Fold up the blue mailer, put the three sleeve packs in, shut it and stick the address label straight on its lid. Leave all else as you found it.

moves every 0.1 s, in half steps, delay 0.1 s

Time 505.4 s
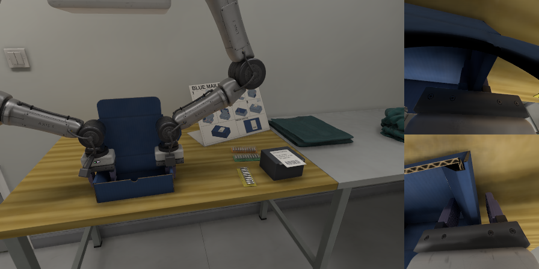C523 R414611406501600500403501478049e345524388 L469613419500600500598500522009e535525441

R490500498501500502468
R490498498
R485498497
hold
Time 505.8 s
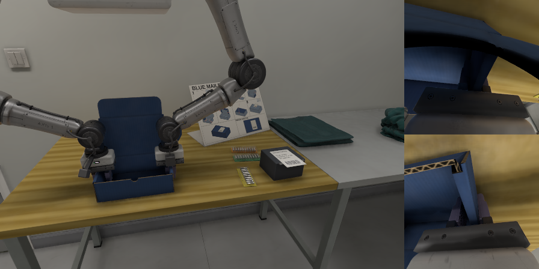C523 R413611406503600501403503478023e344524388 L469613419500600500598500522009e535525441

R489502499
hold
hold
R490504498496500508490
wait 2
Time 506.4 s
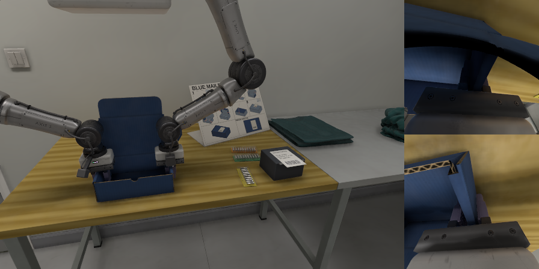C523 R413611406504600501403504478020e343523388 L469613419500600500598500522009e536525441

R490502498
hold
hold
R490506498
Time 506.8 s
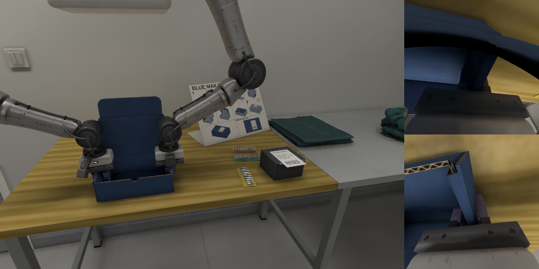C523 R413611406504600501403504478020e343523388 L469613419500600500598500522009e536525441

R490508498
R490510498
R490510498
hold
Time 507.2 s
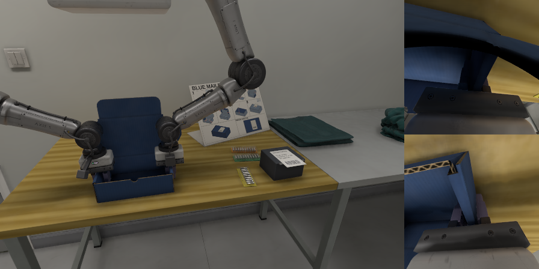C523 R413612406504600502403505478019e343523388 L469613419500600500598500522009e536525441

hold
R492502499
R492496499
R492496499
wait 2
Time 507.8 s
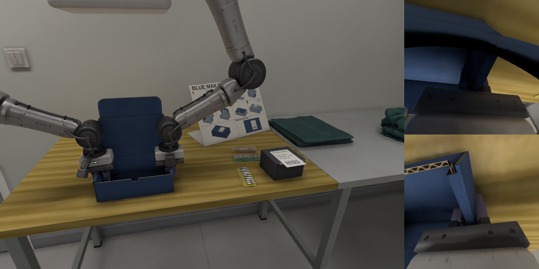C523 R413611406503600501403504478019e343523388 L469613419500600500598500522009e536525441

R492500499498500501500
R493500498500500497500
R494500499501500494500
R497498500501500494500
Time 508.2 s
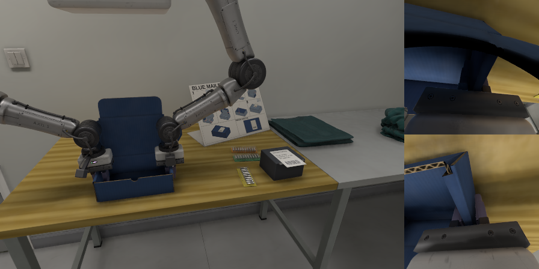C523 R413611406506600502403507478016e342522388 L469613419500600500598500522009e536525441

R497498500
R497498500500498500494
R497498500498498504494
R497498500498500507500
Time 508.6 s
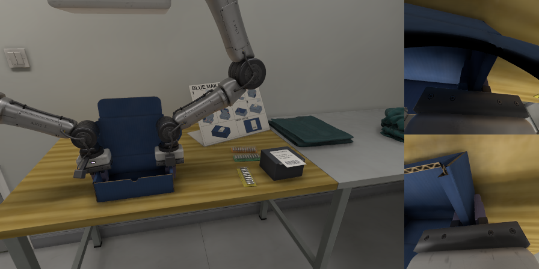C523 R412611406508600503403509478014e341522388 L469613419500600500598500522009e536525441

R498500501496500511500
R498502501496500514500
hold
R498502501498498504504
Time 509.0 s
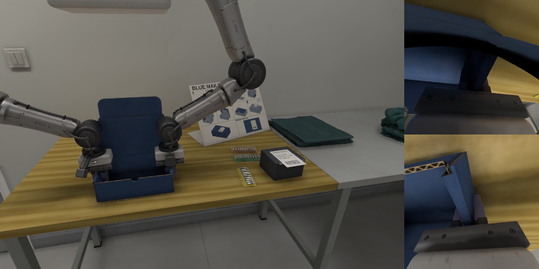C523 R412611406502600501403502478013e343523388 L469613419500600500598500522009e536525441

R500500500
hold
hold
hold
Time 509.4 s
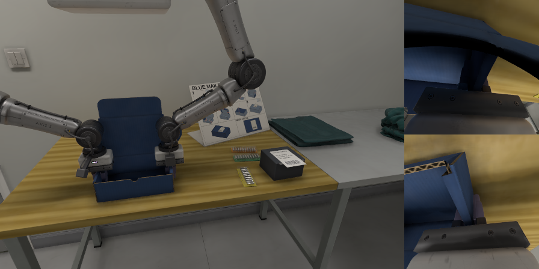C523 R412611406501600501402501478010e343523388 L469613419500600500598500522009e536525441

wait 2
R501506502
R500512500
R500516500
R500522500
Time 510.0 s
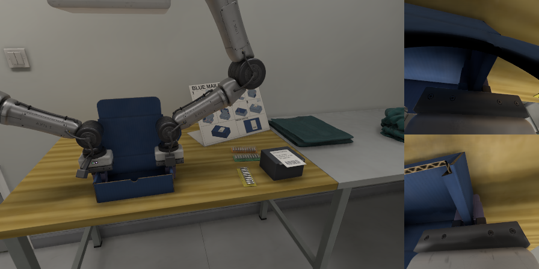C523 R412611406501600501403501478010e344523388 L469613419500600500598500522009e536525441

hold
hold
R500514500498500501510
R500506500
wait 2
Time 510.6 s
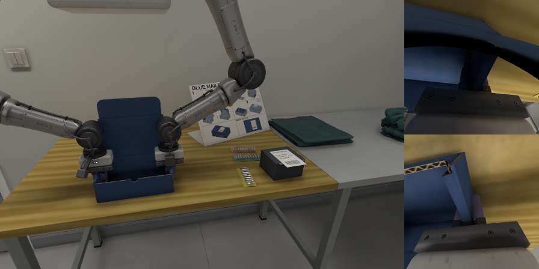C523 R412611406500600500402500478010e344523388 L469613419500600500598500522009e536525441

hold
R498500501500500500493
R498502501
R500504500
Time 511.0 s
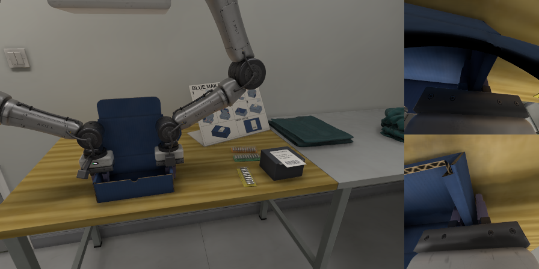C523 R412612406500600500403500478020e344524388 L469613419500600500598500522009e536525441

hold
hold
R499502498
hold
hold
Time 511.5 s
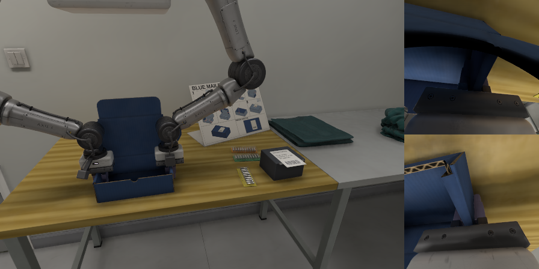C523 R412613406500600500403500478013e344524388 L469613419500600500598500522009e536525441

R499502498500500500497
hold
hold
R500502500500500500497
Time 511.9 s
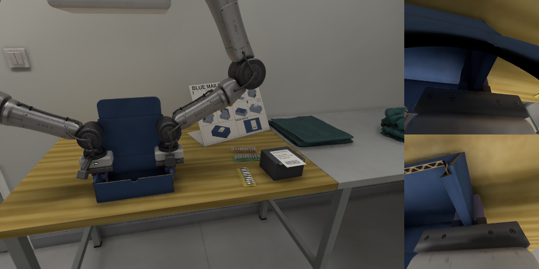C523 R412613406500600500403500478011e344524388 L469613419500600500598500522009e536525441

hold
hold
hold
R500508500
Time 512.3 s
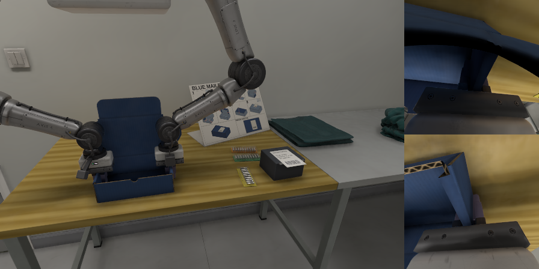C523 R412613406500600500403500478009e344524388 L469613419500600500598500522009e536525441

R500516500500500500496
R500522500
R500526500
R500528500500500500508
hold
